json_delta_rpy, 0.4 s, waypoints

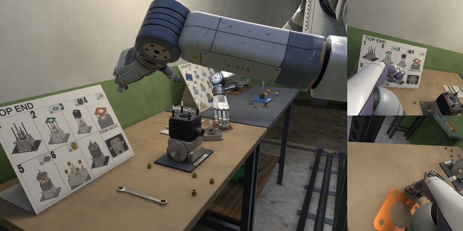R 403 -376 17, 0 0 -100, -33 94 0, 96, tips 15 -12 123, 21 104 125, 4 106 125, -12 107 122, -28 104 102. L 491 382 365, -7 -82 -57, -100 9 0, 96, tips 15 12 123, 21 -106 124, 4 -106 125, -13 -107 122, -28 -104 102. Base. Camera 269 975 469, 26 -92 -29, -96 -28 0

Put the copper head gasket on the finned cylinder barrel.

{"right": {"position": {"x": -0.4, "y": -0.6, "z": -12.6}, "rotation": {"roll": -0.1, "pitch": -0.1, "yaw": 0.0}, "thumb": {"thumb_x": -0.1, "thumb_y": -0.1, "thumb_z": 0.4}, "index": {"index_x": 0.0, "index_y": 1.9, "index_z": -0.1}, "middle": {"middle_x": 0.1, "middle_y": 0.2, "middle_z": 0.0}, "ring": {"ring_x": 0.2, "ring_y": 0.4, "ring_z": -0.1}, "little": {"little_x": 0.0, "little_y": 0.3, "little_z": 0.4}}, "left": {"position": {"x": -0.4, "y": 0.2, "z": 0.0}, "thumb": {"thumb_x": 0.0, "thumb_y": -0.1, "thumb_z": 0.0}, "index": {"index_x": 0.0, "index_y": 0.1, "index_z": 0.0}, "middle": {"middle_x": 0.0, "middle_y": 0.1, "middle_z": 0.0}, "ring": {"ring_x": 0.0, "ring_y": -0.1, "ring_z": 0.0}, "little": {"little_x": 0.0, "little_y": 0.1, "little_z": 0.0}}, "base": {"forward": -0.1, "left": -0.2, "turn_left": 0.0}}
